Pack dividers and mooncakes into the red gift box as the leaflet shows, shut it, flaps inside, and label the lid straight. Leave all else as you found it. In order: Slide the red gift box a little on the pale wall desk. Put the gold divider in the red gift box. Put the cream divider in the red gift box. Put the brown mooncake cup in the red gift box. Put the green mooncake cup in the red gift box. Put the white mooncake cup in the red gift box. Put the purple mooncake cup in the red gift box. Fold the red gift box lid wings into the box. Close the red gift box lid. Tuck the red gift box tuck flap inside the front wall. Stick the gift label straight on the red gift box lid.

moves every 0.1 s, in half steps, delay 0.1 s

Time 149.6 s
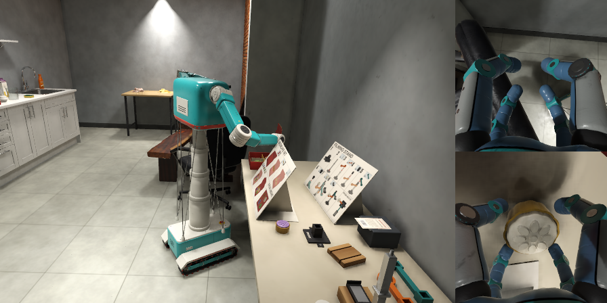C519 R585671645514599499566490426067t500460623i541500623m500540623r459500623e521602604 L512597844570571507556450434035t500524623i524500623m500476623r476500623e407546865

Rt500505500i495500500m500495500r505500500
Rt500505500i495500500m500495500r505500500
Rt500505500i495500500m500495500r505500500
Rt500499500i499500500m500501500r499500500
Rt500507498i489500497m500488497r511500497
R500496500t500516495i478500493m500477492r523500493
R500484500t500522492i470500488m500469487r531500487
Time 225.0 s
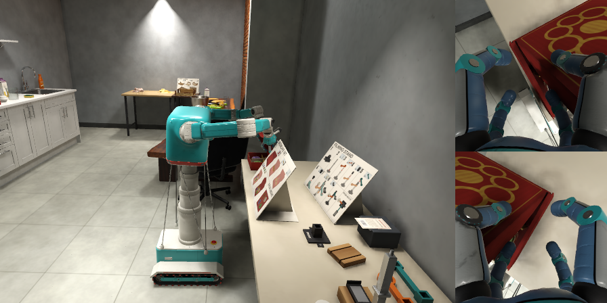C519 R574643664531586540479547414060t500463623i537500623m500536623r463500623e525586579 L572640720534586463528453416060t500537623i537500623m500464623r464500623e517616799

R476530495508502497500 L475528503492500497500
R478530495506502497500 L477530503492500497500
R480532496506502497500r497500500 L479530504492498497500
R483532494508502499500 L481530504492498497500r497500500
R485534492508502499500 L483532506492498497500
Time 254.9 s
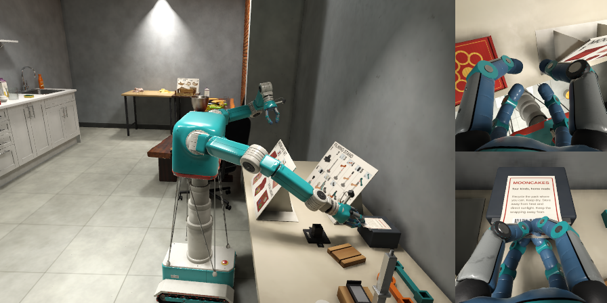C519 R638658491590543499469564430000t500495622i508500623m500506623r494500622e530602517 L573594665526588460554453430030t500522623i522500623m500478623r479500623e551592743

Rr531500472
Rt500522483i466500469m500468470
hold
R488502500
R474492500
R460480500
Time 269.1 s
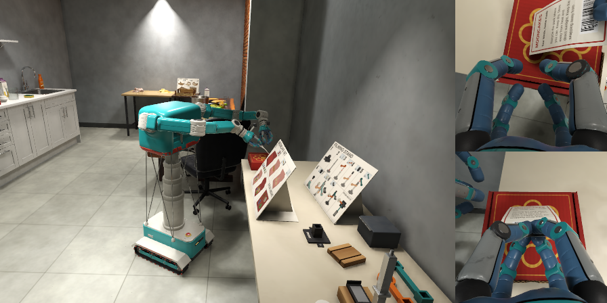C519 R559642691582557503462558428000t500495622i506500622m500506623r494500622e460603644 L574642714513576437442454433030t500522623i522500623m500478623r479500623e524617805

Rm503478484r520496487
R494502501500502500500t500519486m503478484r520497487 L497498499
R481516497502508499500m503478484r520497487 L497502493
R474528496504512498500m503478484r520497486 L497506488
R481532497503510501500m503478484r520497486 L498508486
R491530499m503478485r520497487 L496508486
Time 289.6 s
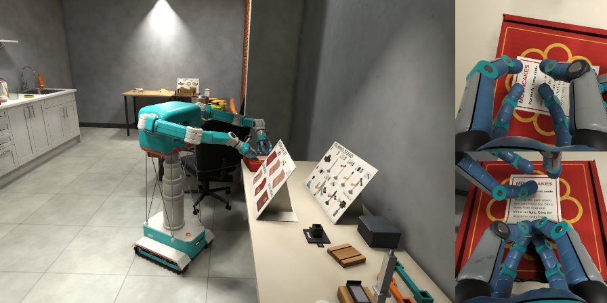C519 R551660685580557518474560424000t500494622i506500622m500506622r494500622e456611630 L570653687522577440452455425030t500522623i522500623m500478623r479500623e526622784

Rt498515490i479499485m495477483 L498514496
Rt498515490i479499485m495477483 L497510499
Rt498515490i479499485m495477483 L498510501
Rt498515490i479499485m495477483 L498510501
Rt498515491i479499485m495477483 L498510501
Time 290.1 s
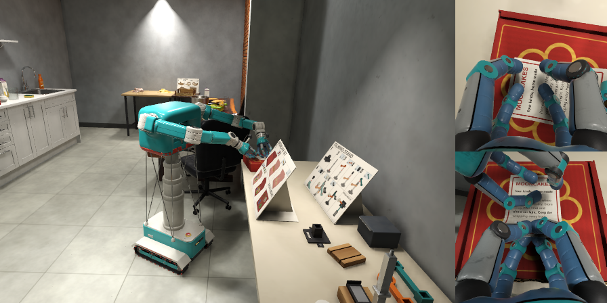C519 R551659685580557518474560424000t500494622i506500622m500506622r494500622e456611630 L570656687522577440452455425029t500522623i522500623m500479623r479500623e526624784

Rt498515490i479499485m495477482 L498512501
Rt498515490i479499485m495477483 L498512501
Rt498515490i479499485m495477483r529499474 Lm500497501r497500501
Rt498514491i477499483m500475481r527499477 Lm500496501
Rt498514491i477499484r527499477 Lm500495502r495500502
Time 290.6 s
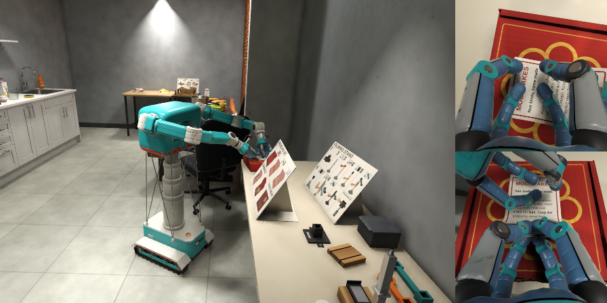C519 R551659685580557518474560424000t500494622i506500622m500506622r494500622e456611630 L570657687523576440452455425027t500522623i522500623m500481622r481500622e526624784

Rt498511494i482499489m500481487r522499484 Lm500494502
Rt499504498i494500496m500493496r508500495 Lr494500502
R500494500t500499500i501500500m500501500r499500500 Lm500493503r493500503
R501492502t500498500i502500500m500502500r498500500
Rt500497500i503500500m500503500r497500500 Lm500492503r492500503
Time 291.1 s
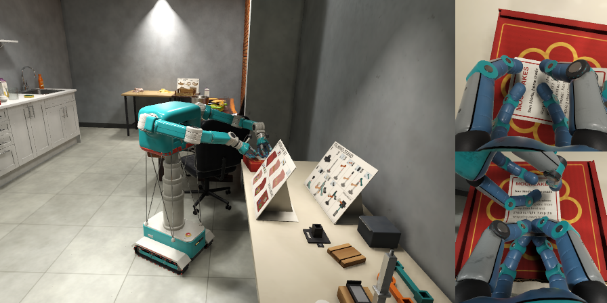C519 R551659685580557518474560424002t500492623i508500623m500508623r493500622e456611630 L570657687522576440452455425027t500522623i522500623m500481622r481500622e526624784

R501494502t500496499i504500499m500503499r496500499 Lm500491503
R501494502500498500500t500487500i512500500m500513499r486500500 Lr491500503
R499494503t500483500i516500500m500521499r478500500 Lm500490503r490500503
R497492503i514500501m500518500r476500500 Lm500489503
R497492508m500509501r477500501 Lm500489503r490500503
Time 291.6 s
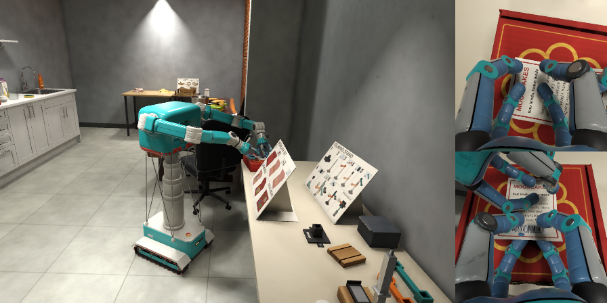C519 R552658685580557518474559424036t500476623i522500623m500525622r479500621e456610630 L570657686522576440452455425028t500522623i522500623m500480622r480500623e526624784

R501494506r481500501 Lm500490503r490500503
Ri502500500 Lm500490503
R498494510m500499500r487500502
Lm500489504
Rr490500503
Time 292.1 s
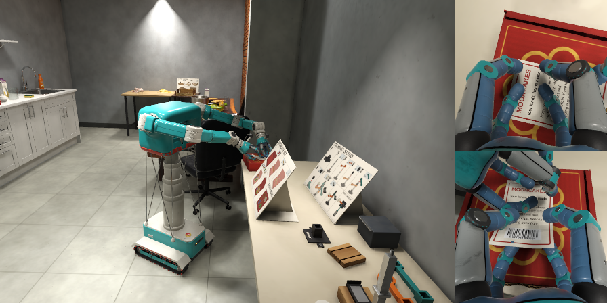C519 R552658684580557518474559424041t500473623i526500623m500527623r470500621e456609630 L570657686522577440452454425029t500522623i522500623m500479622r479500623e526624784

Rr491500503
Rr492500503
R502498499r506500500 Lm500488503r490500503
Rr510500499
R497498499r510500499
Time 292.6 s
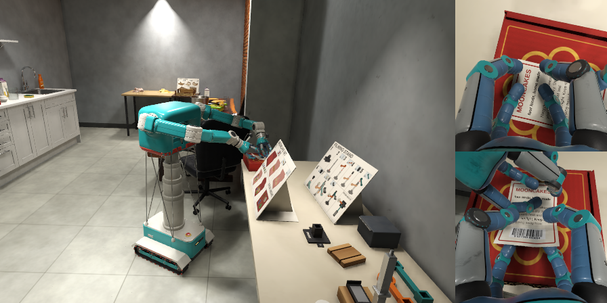C519 R552657685580557518475560424041t500473623i526500623m500527623r467500624e456609630 L570656686522576440452455425029t500522623i522500623m500479623r479500623e526624784

R493496499
R490496498
R488496497r502500500 Lm500488503
R488496497 Lm500487503
R488496498
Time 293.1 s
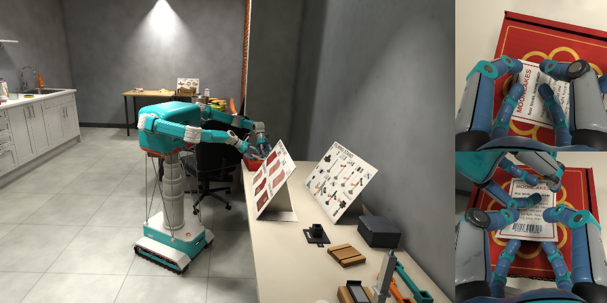C519 R549657685580557518475560424041t500473623i526500623m500527623r473500623e455609628 L570656686522576439452454425029t500522623i522500623m500479623r478500623e526624784

R491496499
hold
Lr490500503
Lm500487503
hold
R500498500
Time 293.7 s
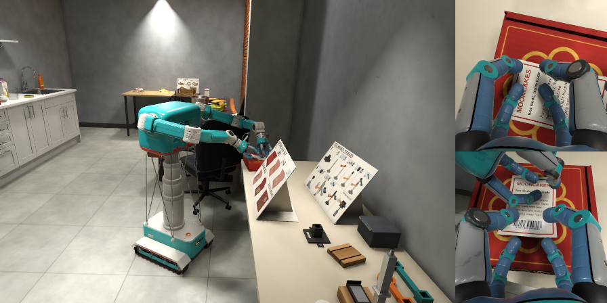C519 R548656685580557518475560424041t500473623i526500623m500527623r473500623e455609627 L570656686522576439452454425030t500522623i522500623m500479623r478500623e526624784

Lm500487503
R502498499
hold
L499514503
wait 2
R488496497 L499506503
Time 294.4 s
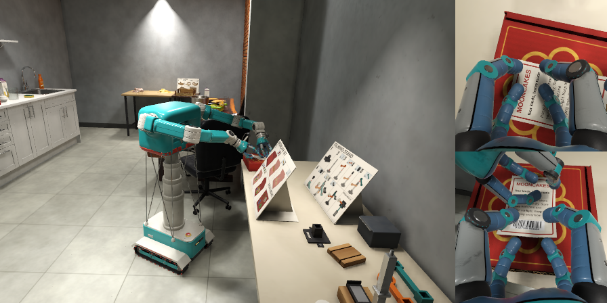C519 R548656685580557518475560424041t500473623i526500623m500527623r473500623e455609627 L570656686522576439452454425030t500522623i522500623m500479623r478500623e526624784

R473490494 L499500503
R464480492 L499494503m500487503
R459468491 L497490503m500489503r493500502
R454454489 L488492503500502500500m500492502r496500501
R451444488e480460465 L477494503500506500500m500496501r502500500
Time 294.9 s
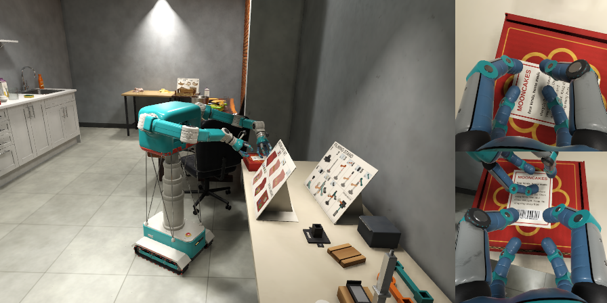C519 R539650682580557518475560424041t500473623i526500623m500527623r473500623e450605619 L569655686522577440452455425039t500522623i522500623m500470626r470500626e526623784

R450440489e479456467 L470496502500508500500m500499500r507500498
R450440491e478460470 L472496501500508500500m500502499r508500497
R450440491e477460473 L473496498m500505499
R452446490e478462475 L475498498m500508498
R469462494e486474487 L482502499m500508498
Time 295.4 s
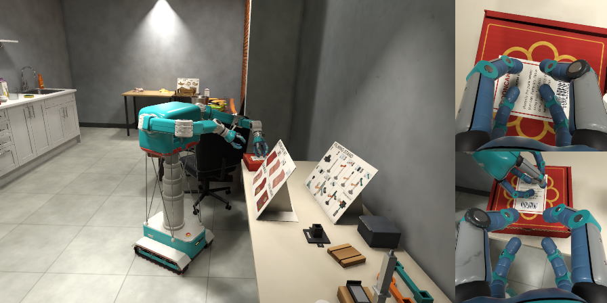C519 R525634679580557518475560424041t500473623i526500623m500527623r473500623e444594610 L562655686519577439448455427036t500522623i522500623m500473625r478500623e526624787

L494510501
L498512501
L500508500
L498504501
hold
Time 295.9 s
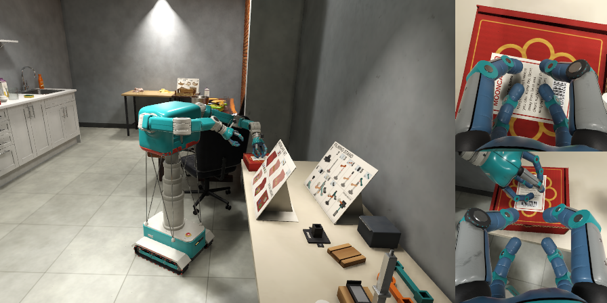C519 R524633679580557518475560424041t500473623i526500623m500527623r473500623e443593609 L562657686519577439448455427029t500522623i522500623m500479623r478500623e526625787

L498496501
L497490499m500498501
L495484498
L489482500m500499500
L480486500
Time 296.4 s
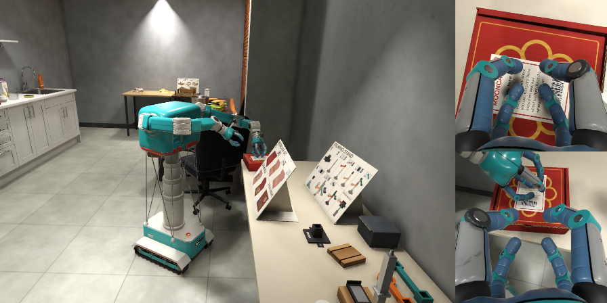C519 R524633679580557518475560424041t500473623i526500623m500527623r473500623e443593609 L561655686519577439448455427030t500522623i522500623m500478623r479500623e526624787

L472492497
L468498496
L469500498498500501500
L478504501
L489508500
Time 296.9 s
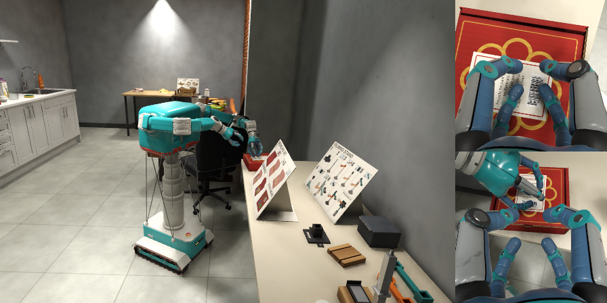C519 R524633679580557518475560424041t500473623i526500623m500527623r473500623e443593609 L554655686519576438448454428030t500522623i522500623m500478623r479500623e525625789

L496510500
L497510499
hold
L498502501
hold
Lm500499501
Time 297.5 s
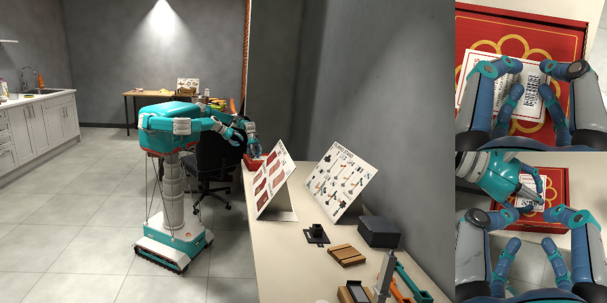C519 R524633679580557518475560424041t500473623i526500623m500527623r473500623e443593609 L553657685519576438448454428029t500522623i522500623m500480623r479500623e525626789

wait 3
R498496501 Lm500497502
Lr499500501
hold
R498496501
Lm500496501
hold
L498500501
L500494504m500496501
L499486509m500495501
L499484518500498500500
L497488523m500500499
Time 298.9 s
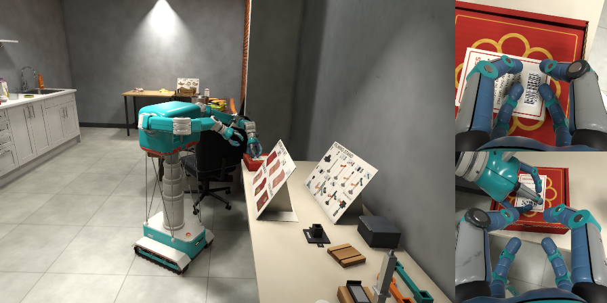C519 R524633679580557518475560424041t500473623i526500623m500527623r473500623e443593609 L554656687519576438448454428032t500522623i522500623m500476624r478500624e525625790

L496496526500500500500m500502499
L495502524
L497508512m500502500
L500508504
L510506502
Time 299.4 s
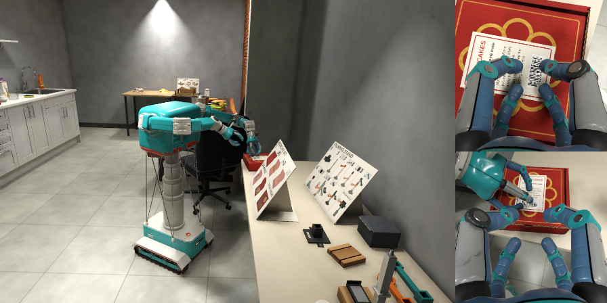C519 R524633679580557518475560424041t500473623i526500623m500527623r473500623e443593609 L553657692519576438449454427031t500522623i522500623m500478623r478500624e524625795

L521500504
L527500506
L528500505
L528500505m500498501r499500500
L528498505r499500500
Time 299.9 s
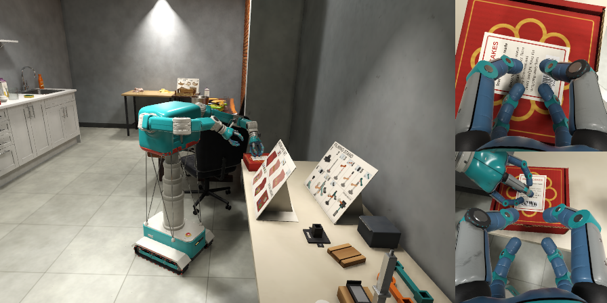C519 R524633679580557518475560424041t500473623i526500623m500527623r473500623e443593609 L558657692519576438449454427029t500522623i522500623m500480623r479500623e525625794

L528498505m500497501
L528498503
L528500503
L528500505m500496501
L528500505
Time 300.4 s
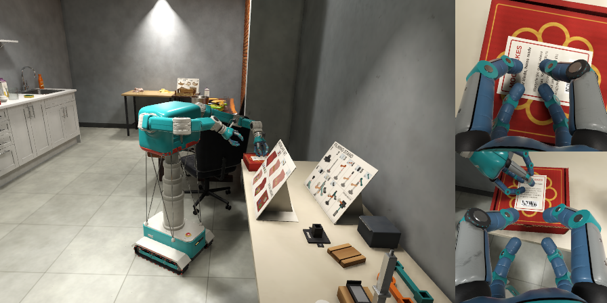C519 R524633679580557518475560424041t500473623i526500623m500527623r473500623e443593609 L566657693519576438449454427028t500522623i522500623m500480623r479500623e525624792

L526500504m500495502
L514500503
hold
L501500502m500494502r498500501
hold
L502500499m500493502
L502500490
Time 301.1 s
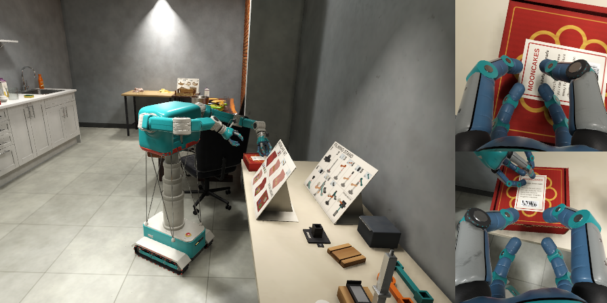C519 R524633679580557518475560424041t500473623i526500623m500527623r473500623e443593609 L571656694519576438449454428029t500522623i522500623m500480623r479500623e526624790

L501502478
L503502471m500494502
L502502469r499500500
L502502469
L502504469500500500500r500500499
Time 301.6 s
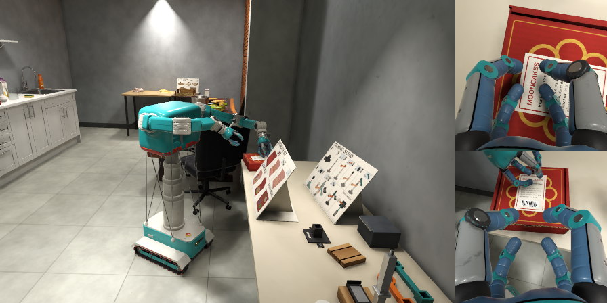C519 R524633679580557518475560424041t500473623i526500623m500527623r473500623e443593609 L572656688519576438449454427031t500522623i522500623m500478623r477500624e526623783

L501504471r501500500
L497504477r501500500
L488504483
L476504489m500495502
L468504492
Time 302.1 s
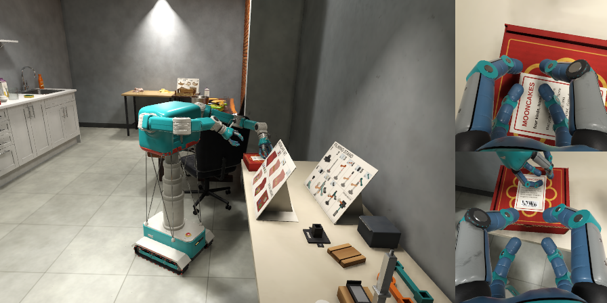C519 R524633679580557518475560424041t500473623i526500623m500527623r473500623e443593609 L571656682519576439448455427031t500522623i522500623m500478623r478500623e526623779

L467504495m500496502
L468504496
L468504496
L468504496
L467504495m500496501
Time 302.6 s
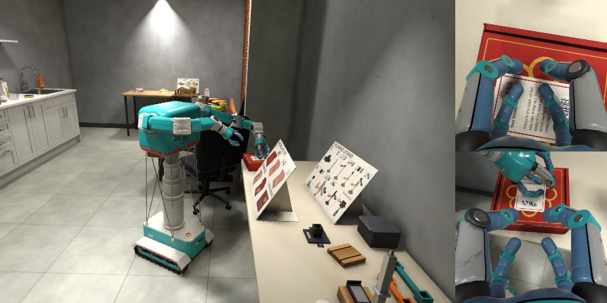C519 R524633679580557518475560424041t500473623i526500623m500527623r473500623e443593609 L564656681520576439448455427031t500522623i522500623m500478624r478500623e526624781

L467504495
L468504496
L469502498m500496501
L469502498
L478502499m500497501
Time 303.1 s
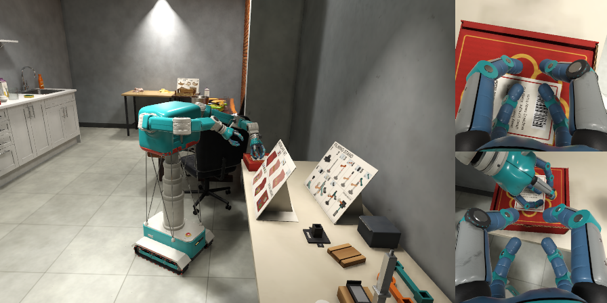C519 R524633679580557518475560424041t500473623i526500623m500527623r473500623e443593609 L557657680520576439448455427031t500522623i522500623m500477623r478500623e526625782

hold
hold
Lm500498501
R497494499t500495501i505500500m500505500r495500500 L496500502t500504500i504500500m500494501r496500500
R489478485 L496490502t500510500i510500500m500486500r490500500
R480460469m500504500 L496476502m500484500
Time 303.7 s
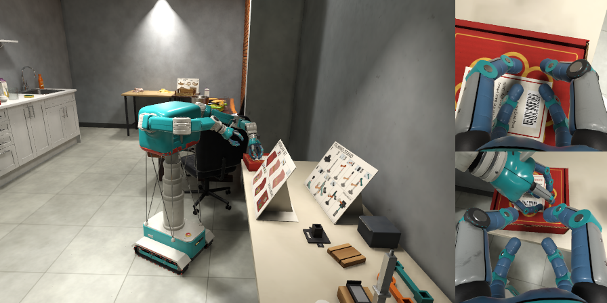C519 R523631678580557518475560424047t500470623i529500623m500530623r470500623e442592608 L555656680519577439449455427038t500526623i525500623m500475623r475500623e526625783

R476452460 L497458508m500486500
R477454462 L494446516m500498500
R486470478i501500500 L491436525m500503500
L492428532m500505500
L496424532
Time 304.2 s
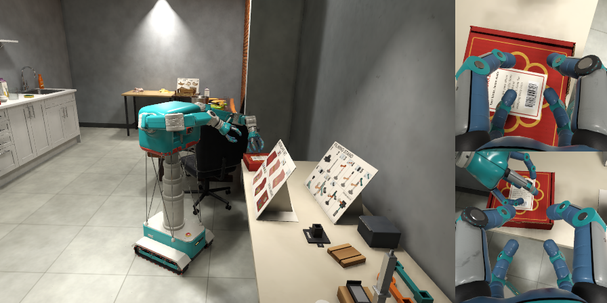C519 R519623670580557518475560424050t500468624i532500623m500532623r468500623e435586602 L553642685519576439449455427052t500532623i531500623m500466624r468500623e527618787

L501420532
L507418532
L514414533
L519416533
L515420530
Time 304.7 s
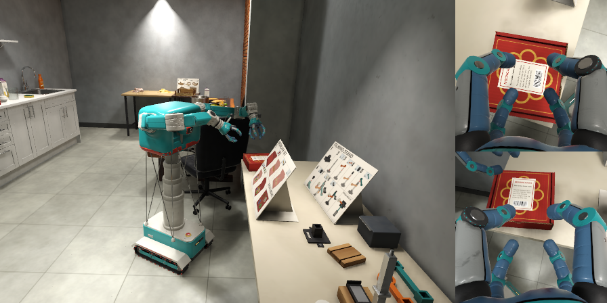C519 R519623670580557518475560424050t500468624i532500623m500532623r468500623e435586602 L556623693519576438448455427051t500532623i532500623m500468624r468500623e528609792

L508448518
hold
hold
hold
hold
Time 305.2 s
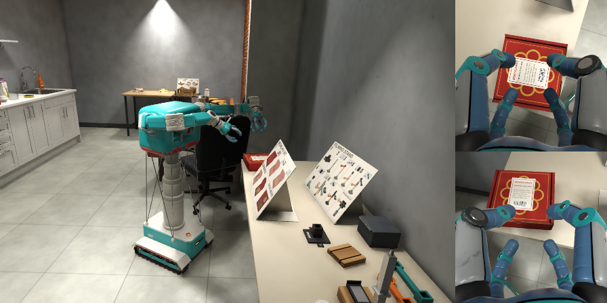C519 R519623670580557518475560424050t500468624i532500623m500532623r468500623e435586602 L557614696519577439448455427051t500532623i532500623m500468624r468500623e528603793

hold
hold
hold
hold
hold
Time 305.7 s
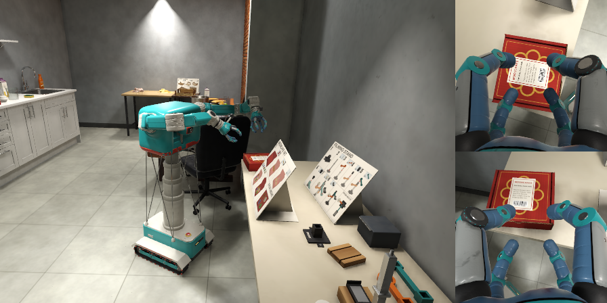C519 R519623670580557518475560424050t500468624i532500623m500532623r468500623e435586602 L557614696519577439448455427051t500532623i532500623m500468624r468500623e528603793

done
